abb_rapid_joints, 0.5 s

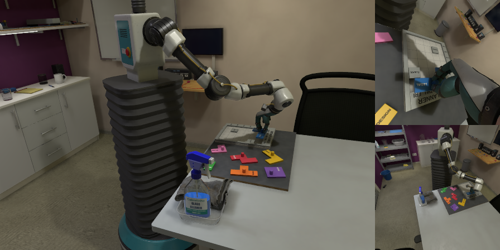R joints 25 33 59 67 -95 -101, 422 -404 80, 2 2 -100, 7 100 2, 6, tips 15 36 124, 23 58 126, 6 57 125, -10 43 56, -22 41 51. Torso joints 444. Base. Camera -603 -1260 664, 51 77 -38, 82 -57 -5
MoveAbsJ [24.9,33.2,59.2,67.0,-95.3,-101.4], vmax, fine, tool0;
g_MoveTo 6.4;
Set_thumb [15.1,35.9,124.1];
Set_index [23.5,57.7,125.6];
Set_middle [6.0,57.1,124.9];
Set_ring [-10.0,43.0,56.0];
Set_little [-21.7,41.4,50.9];
Set_torso [444.3];
Set_base [0.0,0.0,0.0];

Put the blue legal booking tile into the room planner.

MoveAbsJ [25.5,30.9,55.8,64.0,-95.3,-106.2], vmax, fine, tool0;
g_MoveTo 0.0;
Set_thumb [17.0,47.0,120.4];
Set_index [22.4,51.2,123.6];
Set_middle [6.3,52.3,123.5];
Set_ring [-10.4,42.4,56.2];
Set_little [-21.3,41.1,51.2];
